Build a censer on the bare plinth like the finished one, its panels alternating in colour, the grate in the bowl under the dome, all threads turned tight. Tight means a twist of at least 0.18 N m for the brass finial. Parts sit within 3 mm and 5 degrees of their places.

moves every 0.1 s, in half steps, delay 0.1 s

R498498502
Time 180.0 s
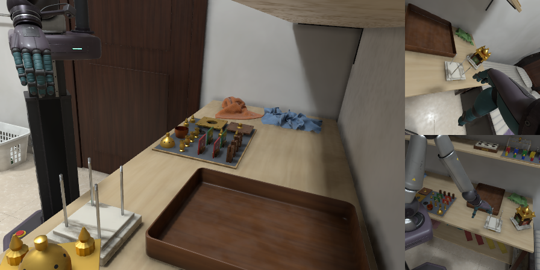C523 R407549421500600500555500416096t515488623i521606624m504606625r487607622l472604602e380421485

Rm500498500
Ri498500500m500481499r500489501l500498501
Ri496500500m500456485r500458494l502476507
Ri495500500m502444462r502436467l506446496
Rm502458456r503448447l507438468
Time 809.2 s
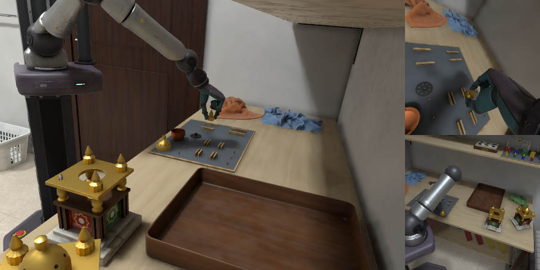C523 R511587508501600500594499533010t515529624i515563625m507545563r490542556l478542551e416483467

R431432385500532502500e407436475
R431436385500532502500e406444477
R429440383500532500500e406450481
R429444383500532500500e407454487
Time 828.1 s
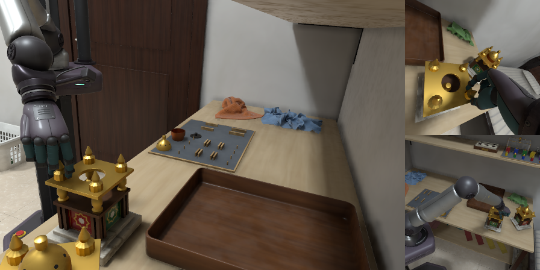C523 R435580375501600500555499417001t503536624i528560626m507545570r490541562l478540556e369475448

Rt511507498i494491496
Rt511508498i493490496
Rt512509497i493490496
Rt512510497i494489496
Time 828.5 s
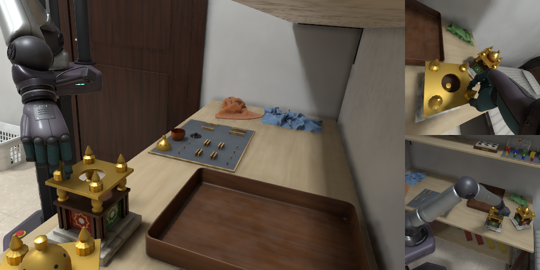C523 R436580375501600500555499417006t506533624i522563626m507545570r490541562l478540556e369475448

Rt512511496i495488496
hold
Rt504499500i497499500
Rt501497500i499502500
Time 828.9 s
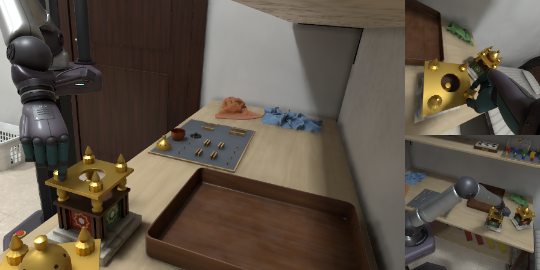C523 R435580374501600500555499417010t514530624i515565626m507545570r490541562l478540556e369475448

Rt501495500i500504500
Rt499497499i503502499
Rt493499499i508500499
Rt487504500i512496500
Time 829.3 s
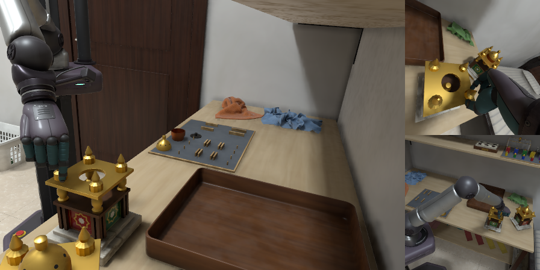C523 R435580375501600500555500417015t514526624i517568626m507545570r490541562l478540556e369475448

Rt486507500i513494500
Rt491508500i508493500
Rt500510500i500491499
Rt508512499i495488497
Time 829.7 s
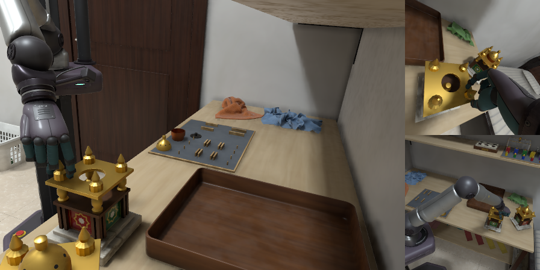C523 R435580375501600500555500417003t499535624i530561625m507545570r490541562l478540556e369475448

Rt510512498i493487496
Rt511507499i495491497
Ri495491497
Rt511506499i495491497
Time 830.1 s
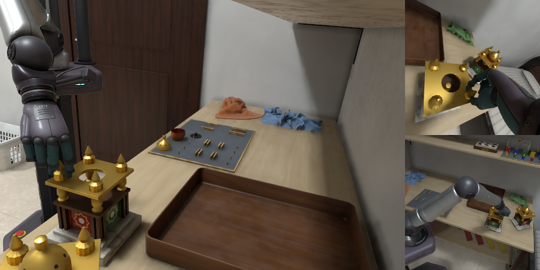C523 R435580375501600500555499417001t503537624i527560626m507545570r490541562l478540556e369475448

Rt511507498i494491496
Rt511508497i493490496
Rt511509497
Rt511511496i495488496
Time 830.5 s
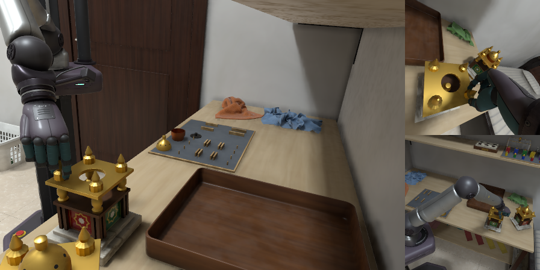C523 R435580374501600500555499417006t508533624i522563626m507545570r490541562l478540556e369475448

Ri496488496
Rt508512496
Rt502498500i498501500
Rt500495500i499504500
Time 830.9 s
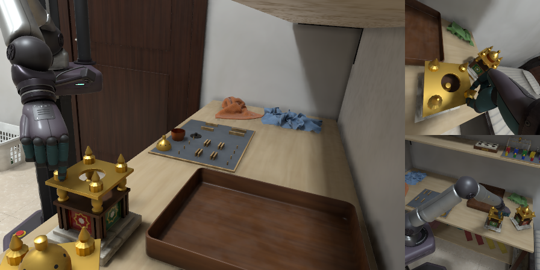C523 R435580374501600500555499417009t515531624i515565626m507545570r490541562l478540556e369475448

Rt499495500i501504500
Rt494497500i505502500
Rt489501500i511498500
Rt486506500i514494500
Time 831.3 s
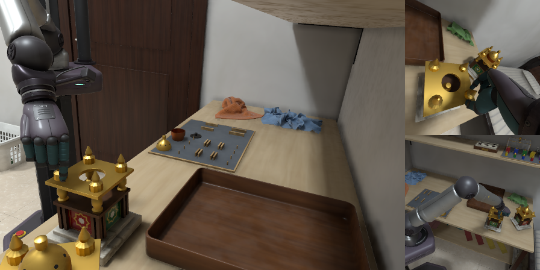C523 R435580375501600500555500417015t509527624i520568626m507545570r490541562l478540556e369475448

Rt489508499i510492499
Rt497509499i504492499
Rt505511499i497490498
Rt510512499i494488497
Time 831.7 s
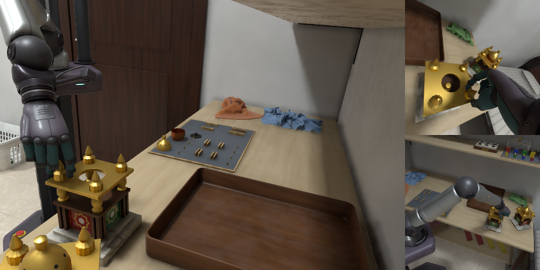C523 R435580375501600500555499417001t501536624i530559625m507545570r490541562l478540556e369475448

Rt510507500i494491498
Rt510506499i495491497
Rt510507499i494492497
Rt511507498i494491496
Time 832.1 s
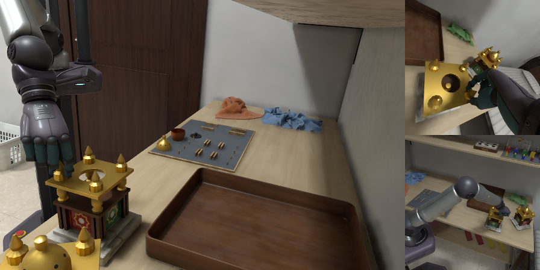C523 R435580375501600500555499417002t504536624i527560626m507545570r490541562l478540556e369475448

Rt511508497i494491496
Rt512509497i495490496
Rt512510496i495489496
Ri495489496
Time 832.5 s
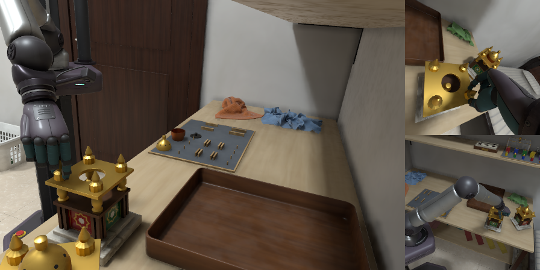C523 R435580374501600500555499417007t508532624i522563626m507545570r490541562l478540556e369475448

Rt509512496
Rt503499500i496500500
Rt501496500i498503500
Rt500495500i499504500
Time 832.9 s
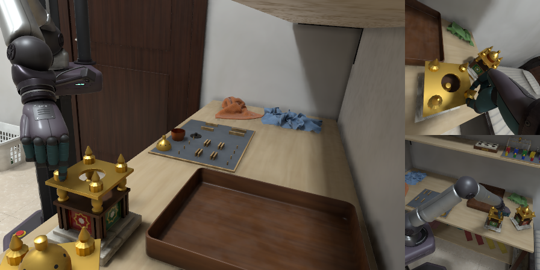C523 R435580375501600500555499417011t514529624i515566626m507545570r490541562l478540556e369475448

Rt497497499i503503499
Rt491500500i509500500
Rt487505500i513496500
Rt487507500i513493500
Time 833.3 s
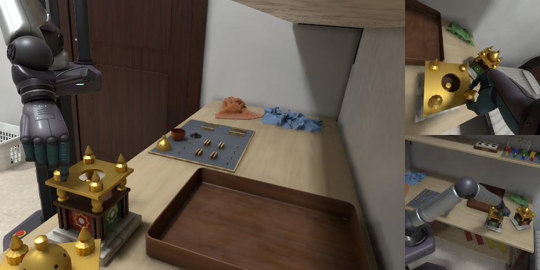C523 R435580375501600500555500417014t506527624i523568626m507545570r490541562l478540556e369475448

Rt494508500i507492499
Rt502510499i499490498
Rt509512499i494488497
Rt510512498i493488496
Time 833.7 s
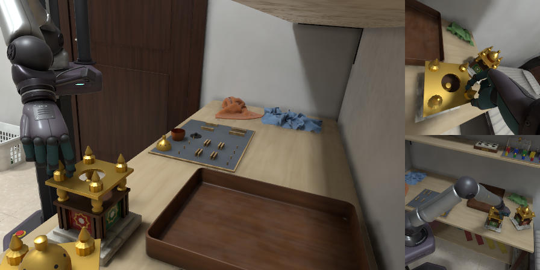C523 R435580375501600500555499417001t501536624i529559625m507545570r490541562l478540556e369475448

Rt510507499i495491497
Rt510507499i495491497
Rt511507499i495491497
Rt512507498i494491497
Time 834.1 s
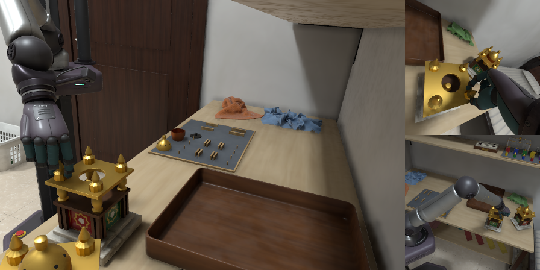C523 R436580375501600500555499417002t504535624i526560626m507545570r490541562l478540556e369475448

Rt512508497i493491496
Rt512509497
Rt512511496i495489496
Ri496488496
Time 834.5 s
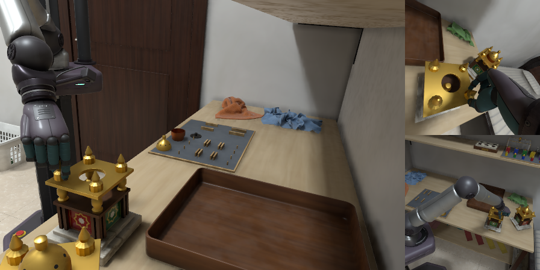C523 R435580374501600500555499417009t510531624i519564626m507545570r490541562l478540556e369475448

hold
Rt502498500i498502500
Rt501495500i500504500
Rt499496500i502504500
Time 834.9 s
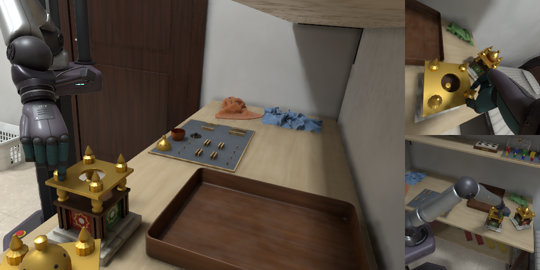C523 R435580374501600500555499417013t514529624i515567626m507545570r490541562l478540556e369475448

Rt494498500i507501500
Rt488503500i512497500
Rt485507500i513493500
Rt490508499i509492499
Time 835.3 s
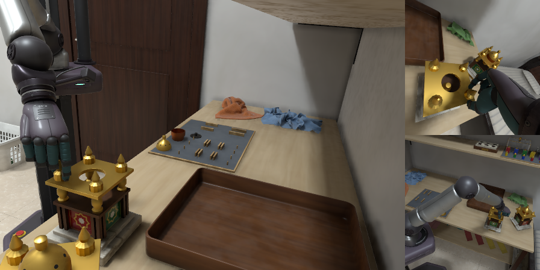C523 R435580375501600500555500417013t506528625i524567626m507545570r490541562l478540556e369475448

Rt499509499i502491499
Rt507511499i496489498
Rt510512499i493487497
Rt511508499i494490497
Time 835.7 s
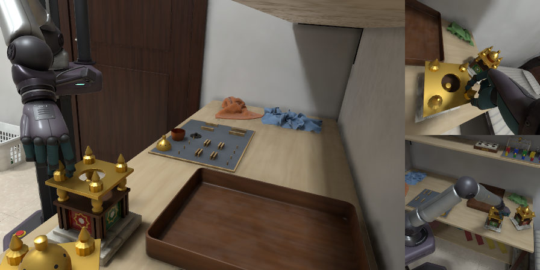C523 R435580375501600500555499417001t501536624i529559626m507545570r490541562l478540556e369475448

Ri494491497
Rt511507498i494491496
Rt511508498i494491496
Rt511509497i494490496
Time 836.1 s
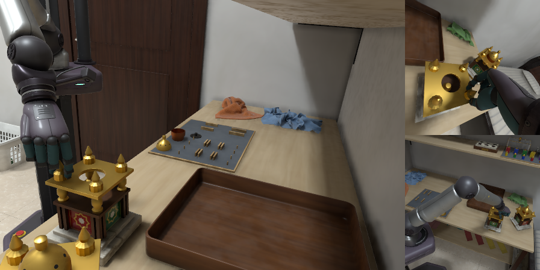C523 R435580375501600500555499417005t505534624i525562626m507545570r490541562l478540556e369475448

Rt511510497i494490496
Rt510511496i494489496
Rt509512496
Rt508512496i498487496
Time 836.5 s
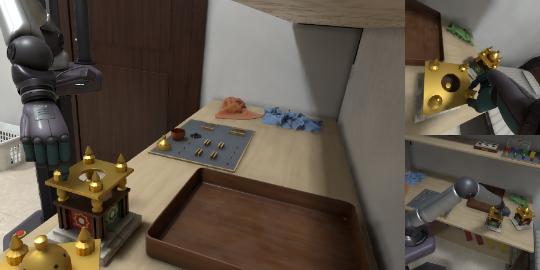C523 R435580374501600500555499417009t513531624i517565626m507545570r490541562l478540556e369475448

Rt502498499i498500499
Rt500495499i498504499
Ri500504500
Rt495497500i504502500
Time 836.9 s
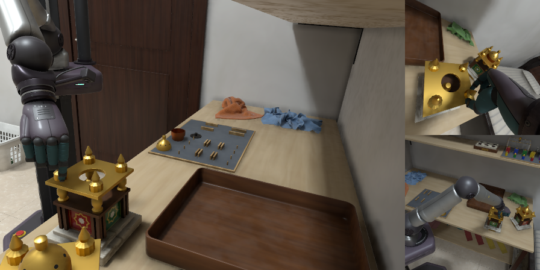C523 R435580375501600500555499417014t515528623i515568625m507545570r490541562l478540556e369475448

Rt490501500i510499500
Rt486505501i513495500
Rt487507500i512493500
Rt495509500i505492500
